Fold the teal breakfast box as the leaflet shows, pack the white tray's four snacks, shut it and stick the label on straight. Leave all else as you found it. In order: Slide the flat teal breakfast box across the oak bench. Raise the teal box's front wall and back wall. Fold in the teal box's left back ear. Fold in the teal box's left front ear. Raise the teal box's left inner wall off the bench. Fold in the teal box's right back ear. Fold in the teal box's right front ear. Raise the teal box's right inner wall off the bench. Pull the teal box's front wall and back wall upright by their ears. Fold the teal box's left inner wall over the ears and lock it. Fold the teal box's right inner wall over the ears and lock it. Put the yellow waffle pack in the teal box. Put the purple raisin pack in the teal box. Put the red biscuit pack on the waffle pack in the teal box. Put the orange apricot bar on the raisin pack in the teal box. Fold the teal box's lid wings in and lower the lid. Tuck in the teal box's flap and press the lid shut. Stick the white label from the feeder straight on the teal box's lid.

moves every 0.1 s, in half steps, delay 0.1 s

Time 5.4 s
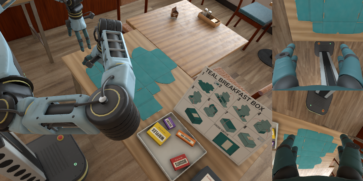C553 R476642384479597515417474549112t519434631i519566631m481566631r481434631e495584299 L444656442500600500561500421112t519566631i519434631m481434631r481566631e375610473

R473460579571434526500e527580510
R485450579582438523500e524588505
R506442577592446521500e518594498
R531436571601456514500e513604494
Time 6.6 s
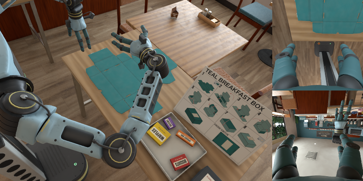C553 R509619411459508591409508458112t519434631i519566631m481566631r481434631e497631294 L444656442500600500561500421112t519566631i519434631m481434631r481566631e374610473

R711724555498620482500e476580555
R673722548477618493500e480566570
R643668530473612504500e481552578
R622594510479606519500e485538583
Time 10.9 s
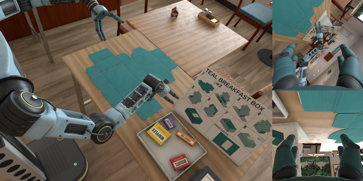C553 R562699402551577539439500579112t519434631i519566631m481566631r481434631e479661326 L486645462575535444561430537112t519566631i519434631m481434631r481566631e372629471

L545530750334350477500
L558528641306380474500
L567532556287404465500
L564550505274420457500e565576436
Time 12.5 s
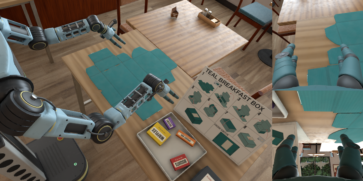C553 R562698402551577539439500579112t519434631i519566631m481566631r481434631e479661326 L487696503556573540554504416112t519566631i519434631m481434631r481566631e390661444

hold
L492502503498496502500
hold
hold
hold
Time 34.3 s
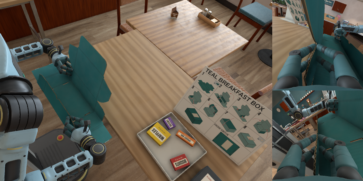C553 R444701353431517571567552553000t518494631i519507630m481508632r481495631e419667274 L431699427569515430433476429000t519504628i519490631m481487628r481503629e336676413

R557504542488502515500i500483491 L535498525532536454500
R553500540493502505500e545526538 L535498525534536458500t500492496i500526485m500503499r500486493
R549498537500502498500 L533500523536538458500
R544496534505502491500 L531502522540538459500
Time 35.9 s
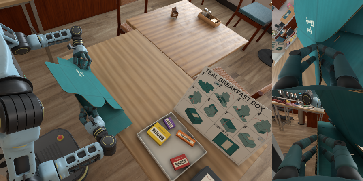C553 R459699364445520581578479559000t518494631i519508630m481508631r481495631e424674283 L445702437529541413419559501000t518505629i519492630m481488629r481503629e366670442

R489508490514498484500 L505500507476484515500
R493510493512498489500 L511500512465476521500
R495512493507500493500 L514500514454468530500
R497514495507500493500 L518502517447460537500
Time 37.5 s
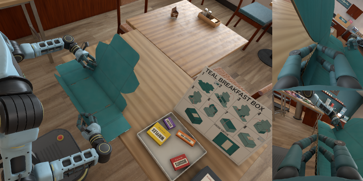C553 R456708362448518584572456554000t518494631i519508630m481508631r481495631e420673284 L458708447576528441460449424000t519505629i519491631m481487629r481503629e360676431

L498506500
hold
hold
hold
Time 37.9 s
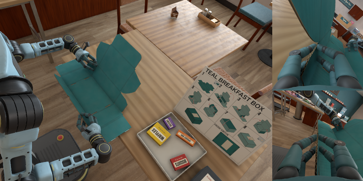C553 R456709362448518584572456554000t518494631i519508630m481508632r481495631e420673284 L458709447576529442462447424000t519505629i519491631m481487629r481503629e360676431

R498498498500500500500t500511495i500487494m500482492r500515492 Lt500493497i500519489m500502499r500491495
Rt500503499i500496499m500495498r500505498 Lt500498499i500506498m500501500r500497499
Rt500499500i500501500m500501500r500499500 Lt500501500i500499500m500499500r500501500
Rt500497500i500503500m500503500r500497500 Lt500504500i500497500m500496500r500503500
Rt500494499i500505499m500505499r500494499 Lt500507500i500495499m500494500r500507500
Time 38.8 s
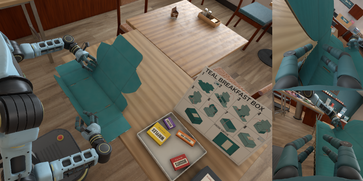C553 R456708362448518584572456554031t518476631i519523631m481523631r481478631e420673284 L458709447576529442462448424028t519521630i519478631m481473631r481522631e360676431

Rr500499500 Lm500498500
Lt500501500
hold
R500500498 L496498499
R505500491 L491498507
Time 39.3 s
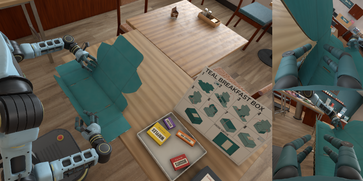C553 R456708362448518584572456554031t518476631i519523631m481524631r481477631e420673284 L458709447576529442461448424029t519523631i519477631m481471631r481523631e360676431

R513500482 L483498518
R525500465 L471498534m500501500
R537500451 L461496551m500504500
R547500438 L451496562m500506500
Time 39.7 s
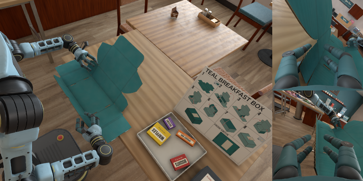C553 R458709360448518584572456554031t518476631i519523631m481524631r481477631e421673283 L456709450576529442461448424030t519523631i519477631m481471631r481523631e359675432

R550498432 L448496568500500502500
R552496430499496496500 L446496571495498503500
R551490436495492489500e549486466 L454496568488492511500
R541470463489480474500e554476457 L479494554471484520500
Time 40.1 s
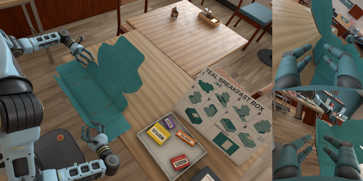C553 R467708349448518583572456554031t518476631i519523631m481524631r481477631e427672279 L447709461576530442462447424030t519523631i519477631m481476631r481523631e357673438

R525452493481468459500e556474457 L505496537457474533500
R511438520477460446500 L525496524446470539500
R504434533476458442500 L530498518444466541500
R499434540476458442500 L532498516444466541500
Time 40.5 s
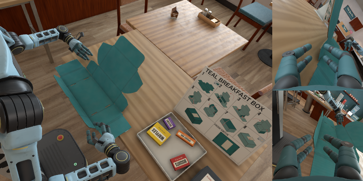C553 R472702345441537572552449569031t518476631i519523631m481524631r481477631e437668273 L446708469578530445481427434030t519523631i519477631m481477631r481523631e359671441

R496438546476458442500 L530498516444466543500
R494446558476458442500 L530498516444468541500
R492456576478458442500e615480532 L528498516448470537500
R489470597478458442500e627484564 L521498511460476529500
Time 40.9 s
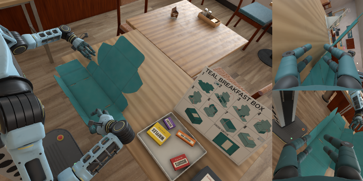C553 R472693352444567549514450585031t518476631i519523631m481524631r481477631e449665272 L452708472581532450512408462030t519523631i519477631m481477631r481523631e362670442

R482484617477458444500e625494604 L513498508473482521500
R480496631479460447500e618494639 L506498503
R477502640479460447500e609484662
R477504642479462447500e595466676
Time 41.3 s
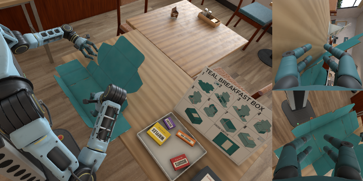C553 R470690370460588525477464590031t518476631i519523631m481524631r481477631e471664287 L455708474582534453529406482030t519523631i519477631m481477631r481523631e363670443

R475506642479462447500e578448686 L498498500500500500500
R478512634481464449500e552438681
R480518618484466455500e520446662
R487526581488476468500
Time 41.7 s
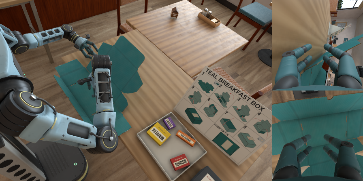C553 R467691394486599506449487585031t518476631i519523631m481524631r481477631e485657317 L455708474582534453530406483030t519523631i519477631m481477631r481523631e363670443

R490530545
R494524515
R497514504502498498500
hold
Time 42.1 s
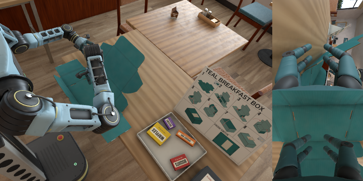C553 R466696405500600500440500580031t518476631i519523631m481524631r481477631e484653331 L455708475582534453529406483030t519523631i519477631m481477631r481523631e363670443

hold
R498498498
hold
hold
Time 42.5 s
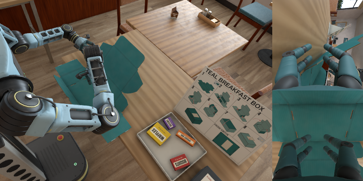C553 R466697405500600500439500579031t518476631i519523631m481524631r481477631e484653331 L455708474582534453529406483030t519523631i519477631m481477631r481523631e363670443

L499498496
hold
L499498496
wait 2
R500516498
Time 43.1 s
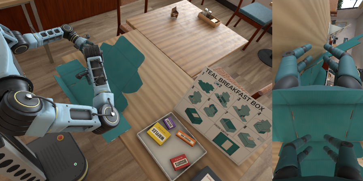C553 R466697405500600500439500579031t518476631i519523631m481524631r481477631e484653331 L455708474582534453529406483030t519523631i519477631m481477631r481523631e363670442

R502536500
R502568500
R502592500500498500500 L501498496
R504596501 L508498489498504498500
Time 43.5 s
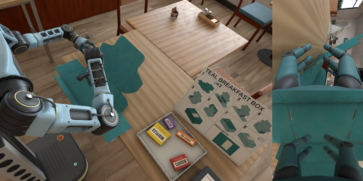C553 R466704405500600500439500579031t518476631i519523631m481524631r481477631e482656331 L455708474582534453529406483030t519523631i519477631m481477631r481523631e363670442

R502584500 L513498476497508494500
R500558498 L517498452493514489500
R500538498 L509498431491520489500
L481498421493522491500e480512481
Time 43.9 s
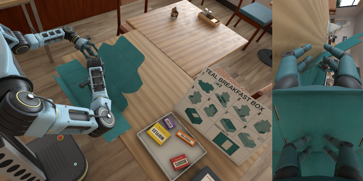C553 R467718406500600500439500579031t518476631i519523631m481524631r481477631e480658330 L457708469580530448525404484030t519523631i519477631m481477631r481523631e365670441

Rm500499500 L451498419497522495500
Rr500501500 L434494418498522498500
R500510498t500504499i500494499m500494499r500506499 L435488412498520500500
Rt500507498i500489497m500489497r500511497 L451482402498520500500
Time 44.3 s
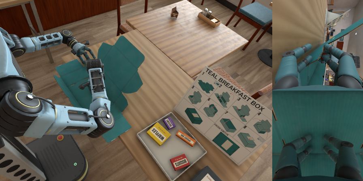C553 R467718406500600500438500579030t518476631i519523630m481524631r481477631e480658331 L450707455574526438520404483030t519523631i519477631m481477631r481523631e355673436

Rm500488497r500512497 L468480395500518500500
R501510496i500493498m500491498r500509498 L498484393500514500500m500500501
Rt500502500i500499500m500498500r500501500 L522490398498510500500
Rt500500501i500503501m500503501r500496501 L545500409498506500500t499504502
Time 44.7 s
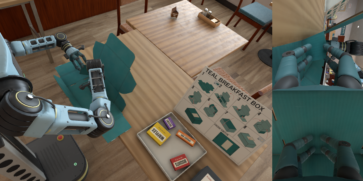C553 R467718406500600499438501579017t518481629i519513628m481514628r481487628e480659331 L444704441569527433519404481026t519520629i519477631m481477631r481526632e348674431

Rt500495503i500510503m500510503r500489503 L552502428t499504502r500497499
Rt500494503m500512503r500489503 L545504452m500500499
Rt501493503i500510503m500513503r500488503 L531504468t500501500
Ri500509502m500511502r500490502 L516502484t500499500
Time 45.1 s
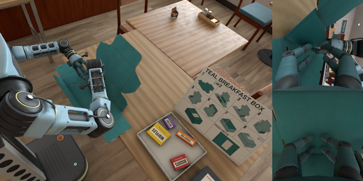C553 R467718406500600500438500579022t518480630i519518630m481518630r481482630e480658331 L452705427567526430518403482031t518524632i519477631m481477632r481523631e351677426

Rt501494502i500508502m500509502r500491502 Li500499501
Rt500494502m500508502r500492502 L493500509t500499500
Rt500493502i500507502m500506502 L478498525
Rt500493502 L454496554
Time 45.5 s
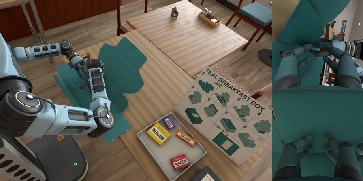C553 R467718406500600500438500579028t519478631i519523631m481525631r481477631e480658331 L453705426567526430518403482030t518523632i519477631m481477631r481523631e351677426

L435494578
Rm500503501 L420494598
Rt500493502 L409494603
Ri500504501m500502501r500496501 L393496590
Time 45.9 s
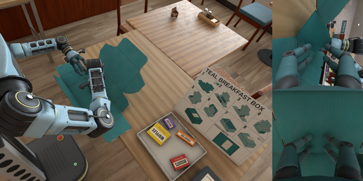C553 R467717406500600500438500579030t519478631i519524631m481526632r481475631e480658331 L442704440567526431518403482031t518523632i519477632m481477631r481523631e346674432

L377498562
Rm500501501 L366504506
Rr500497500 L363510453
Rt500494501i500503500r500498500 L364512415
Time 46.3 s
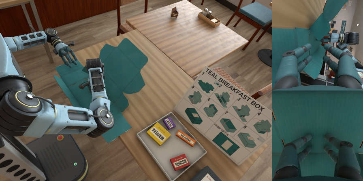C553 R466717406500600500438500579031t519477632i519524632m481525632r481475632e480658331 L424704449568526431518403482031t518523632i519477632m481477631r481523631e337670433

Ri500502500m500501500 L369512397
Rr500501500 L384512389
Rt500494501m500500499 L410512387
Ri500500501m500499500r500502500 L469508403
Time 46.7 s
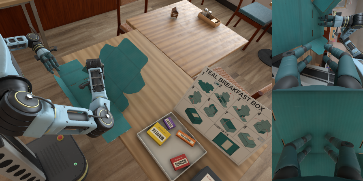C553 R466717406500600500439500579033t519477631i519526631m481525632r481474631e480658331 L402707434568526431518404481031t518523632i519477632m481477631r481523631e319664418

Ri500499500 L528502429
Rm500498500r500503500 L572498475
Ri500498500r500503500 L590494518
Rr500504500 L598492540
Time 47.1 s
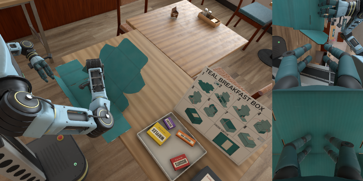C553 R466717406500600500439500579033t519476631i519526631m481525631r481474631e480658331 L402707421567526431518403481031t518523632i519477632m481477631r481523631e315663410

Ri500497500 L604492540
Rt500495501i500497500m500498500r500505500 L608492521i500500499
Ri500496500 L609494501
Rr500506499 L601494473i500501499r500501500
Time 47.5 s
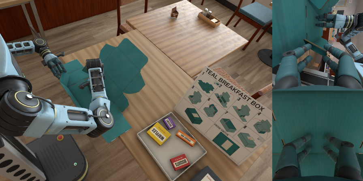C553 R466717406500600500439500579034t519476631i519525631m481524631r481474632e480658331 L418706428567526430518403482031t518523632i519476631m481477631r481522631e327670419

Rt500497501i500496500r500507499 L590498450t500498499r500504502
L571500435r500505502
Rt500498500m500499499r500504499 L552504432r500505502
Ri500496499r500499500 L534504444
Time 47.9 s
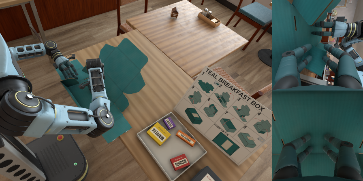C553 R466717406500600500439500579034t519475631i519524631m481523631r481479631e480658331 L434706422567526430518403482030t518523631i519477631m481477631r481522631e335674419

Rt500499500r500497500 L522504461m500500501r500501500
Ri500495499m500501500 L511502477r500499499
Rt500500501r500496501 L503500490
Ri500495500 L491498505
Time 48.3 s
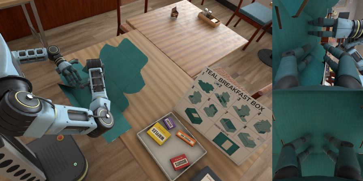C553 R466718406500600500439500579033t519475631i519524631m481522630r481479630e480659331 L439707414567526430518403482029t518523631i519477631m481477631r481524632e337675416

Rt500501501 L477494521502498500500
Rr500496501 L454490544504494503500
Ri500498500m500501501r500496501 L433484566505492505500e455478508
Rr500496501 L416480583505490507500
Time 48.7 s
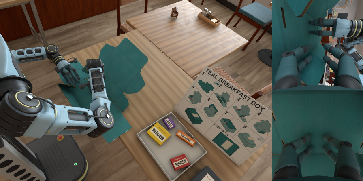C553 R467718406500600500439500579030t519476631i519522631m481523631r481479631e480658331 L436706417568527432519404481029t518523631i519477631m481477631r481523631e334674417

Rt500501501r500496501 L406480594505490507500
Ri500499500 L404484600505490507500
Rr500496501 L403490604505492505500
Ri500502500 L407502606503494505500
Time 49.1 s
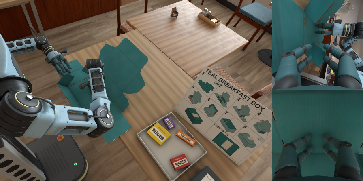C553 R467718406500600500438500579028t519476631i519520631m481523631r481477631e480658331 L420703433571532437524405479029t518523631i519477631m481477631r481523631e325669419

L411512609
Rt500501500i500502500 L415520606
Ri500502500r500498500 L424522599
L441520577
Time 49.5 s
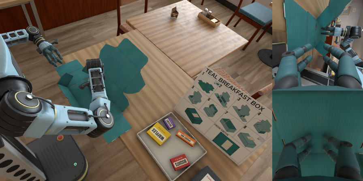C553 R467718406500600500438501579029t519476631i519522631m481523631r481476631e480658331 L405704451572534439526406478029t518523631i519477631m481477631r481523631e322665425

L460514553
Rt500502500 L478508527
Rr500499500
hold
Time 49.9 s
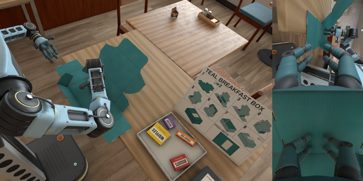C553 R467718406500600500438500579030t519476631i519523631m481523631r481476631e480658331 L396707462572534439526406479029t518523631i519477631m481477631r481523631e324663431

hold
Rr500500501
hold
L502500500
Ri500501501r500501500 L504502501
hold
Rt499502500
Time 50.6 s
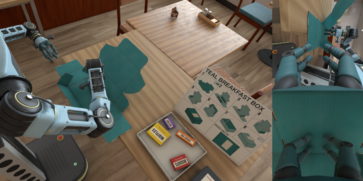C553 R467718406501600500438500579030t519477631i519523631m481523631r481476631e480658331 L396707462572534439526406478029t518523631i519477631m481477631r481523631e324663432

Rm500499500
hold
Rr500502500
Rt500502500 L500504498
L501514496
L503534494
